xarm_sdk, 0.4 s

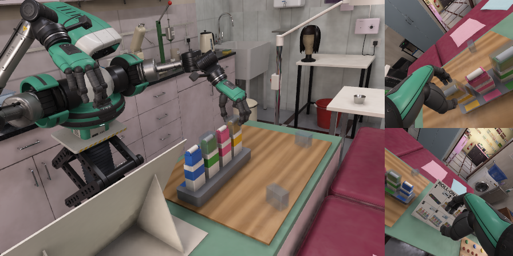R 522 -281 359, 1 0 -100, 100 -1 1, 38, tips 15 20 125, 24 73 125, 6 73 126, -10 41 66, -21 39 59. L 661 142 169, 1 1 -100, -100 0 -1, 43, tips 14 -19 124, 23 -76 125, 6 -76 125, -10 -42 57, -22 -42 52. Base. Camera 1114 -637 546, -58 71 -40, 79 60 -9
right.set_servo_cartesian([522.2, -280.8, 358.8, 179.4, 0.1, 89.5])
right.set_gripper_position(336)
right.move_thumb(15.1, 20.3, 124.7)
right.move_index(23.5, 73.3, 124.9)
right.move_middle(6.0, 73.3, 125.7)
right.move_ring(-9.9, 40.6, 66.2)
right.move_little(-21.0, 39.3, 59.3)
left.set_servo_cartesian([661.5, 142.0, 169.4, -179.6, 0.6, -89.9])
left.set_gripper_position(378)
left.move_thumb(14.4, -18.5, 124.1)
left.move_index(23.3, -76.1, 125.4)
left.move_middle(6.2, -76.4, 124.9)
left.move_ring(-10.3, -42.4, 57.2)
left.move_little(-22.2, -41.6, 51.9)
base.move(0.0, 0.0, 0.0)

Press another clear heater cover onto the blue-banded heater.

right.set_servo_cartesian([522.2, -280.9, 358.8, 179.4, 0.1, 89.5])
right.set_gripper_position(332)
right.move_thumb(15.1, 20.5, 124.7)
right.move_middle(6.0, 73.2, 125.7)
right.move_ring(-9.9, 40.8, 65.9)
right.move_little(-20.9, 38.5, 59.8)
left.set_servo_cartesian([661.8, 141.7, 180.2, -179.6, 0.6, -90.0])
left.set_gripper_position(412)
left.move_thumb(14.5, -16.0, 124.0)
left.move_index(23.2, -77.3, 125.3)
left.move_middle(6.2, -77.5, 124.9)
left.move_ring(-10.3, -39.3, 64.9)
left.move_little(-21.2, -39.6, 57.9)
base.move(-0.1, -0.1, 0.0)
